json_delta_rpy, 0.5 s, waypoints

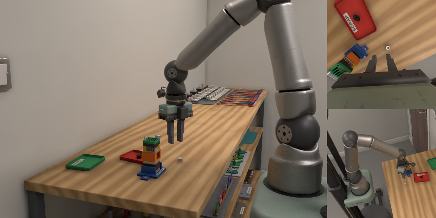R 415 -51 87, 0 0 -100, -50 -86 0, 29. Camera 59 998 414, 35 -92 -20, -93 -36 0

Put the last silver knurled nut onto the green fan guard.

{"arm": {"position": {"x": -7.7, "y": -26.6, "z": -46.9}, "rotation": {"roll": -0.3, "pitch": -0.1, "yaw": 45.8}}}
